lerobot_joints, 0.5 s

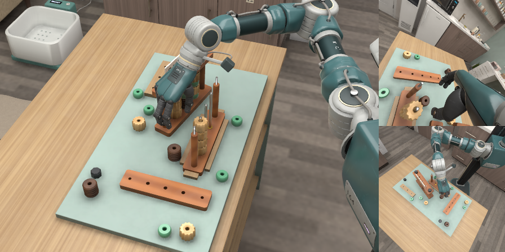R joints 78 101 -71 115 108 -61 -22, 409 -381 181, 0 0 -100, 84 54 0, 58, tips 15 10 125, 24 83 125, 7 83 125, -10 40 66, -21 39 59. Torso joints 628. Base. Camera 553 494 1064, -14 -68 -72, -98 20 0
{"j1.pos": 78.5, "j2.pos": 101.4, "j3.pos": -71.3, "j4.pos": 114.7, "j5.pos": 107.6, "j6.pos": -60.8, "j7.pos": -21.5, "grip.pos": 60, "thumb_x.pos": 15.4, "thumb_y.pos": 10.0, "thumb_z.pos": 124.5, "index_x.pos": 23.8, "index_y.pos": 82.5, "index_z.pos": 125.4, "middle_x.pos": 6.7, "middle_y.pos": 82.8, "middle_z.pos": 125.2, "ring_x.pos": -10.1, "ring_y.pos": 40.3, "ring_z.pos": 66.0, "little_x.pos": -21.1, "little_y.pos": 39.1, "little_z.pos": 59.3, "t1.pos": 627.6, "forward.pos": 0.0, "left.pos": 0.0, "turn_left.pos": 0.0}

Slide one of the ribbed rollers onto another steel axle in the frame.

{"j1.pos": 73.0, "j2.pos": 98.4, "j3.pos": -78.9, "j4.pos": 110.6, "j5.pos": 110.6, "j6.pos": -51.5, "j7.pos": -35.7, "grip.pos": 60, "thumb_x.pos": 15.4, "thumb_y.pos": 10.0, "thumb_z.pos": 124.5, "index_x.pos": 23.8, "index_y.pos": 82.7, "index_z.pos": 125.4, "middle_x.pos": 6.7, "middle_y.pos": 82.9, "middle_z.pos": 125.2, "ring_x.pos": -10.2, "ring_y.pos": 40.3, "ring_z.pos": 66.0, "little_x.pos": -21.6, "little_y.pos": 39.1, "little_z.pos": 59.5, "t1.pos": 627.6, "forward.pos": -0.1, "left.pos": -0.2, "turn_left.pos": 0.0}
